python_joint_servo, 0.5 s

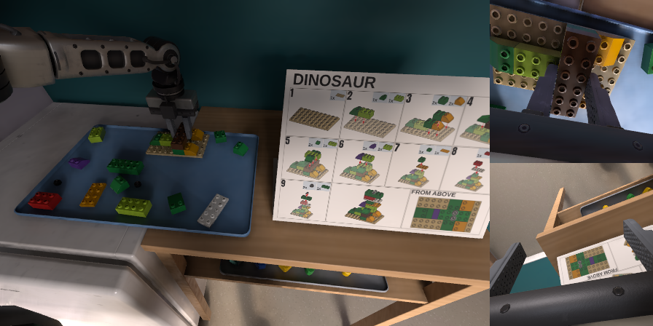R joints 12 125 5 134 -53 79 -142, 267 -303 233, 0 0 -100, 0 100 0, 110. L joints 96 43 -112 69 -79 74 34, 544 315 48, 1 0 -100, 16 -99 0, 31. Torso joints 409. Base. Head 15 46. Camera 118 21 433, 67 18 -72, 26 -97 0
right.servo_j([0.216, 2.175, 0.084, 2.341, -0.923, 1.384, -2.474])
right.gripper.move(0.110)
left.servo_j([1.677, 0.746, -1.962, 1.208, -1.383, 1.297, 0.586])
left.gripper.move(0.031)
torso.move(0.409)
base.move(0.000, 0.000, 0.000)
head.move(0.260, 0.801)

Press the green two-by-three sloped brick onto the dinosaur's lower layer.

right.servo_j([0.217, 2.174, 0.082, 2.343, -0.924, 1.383, -2.473])
left.servo_j([1.769, 0.821, -1.975, 1.385, -1.386, 1.344, 0.756])
left.gripper.move(0.047)
